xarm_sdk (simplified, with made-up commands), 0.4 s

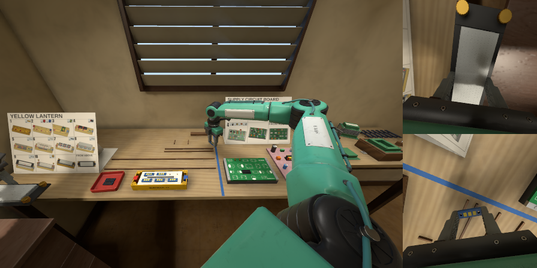R 586 -489 59, 0 -1 -100, -100 6 -1, 43. L 750 327 127, 0 0 -100, -81 59 -1, 57. Base. Camera 126 -54 548, 66 -50 -56, -61 -80 0
right.set_servo_cartesian([585.9, -488.9, 58.7, -179.7, -0.5, -93.4])
right.set_gripper_position(333)
left.set_servo_cartesian([750.2, 326.5, 127.4, -179.7, -0.1, -126.0])
left.set_gripper_position(443)
base.move(0.0, 0.0, 0.0)

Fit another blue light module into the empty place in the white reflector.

right.set_servo_cartesian([583.3, -477.3, 65.5, -179.8, -0.5, -90.9])
right.set_gripper_position(303)
left.set_servo_cartesian([750.1, 326.2, 128.2, -179.7, -0.1, -126.0])
left.set_gripper_position(405)
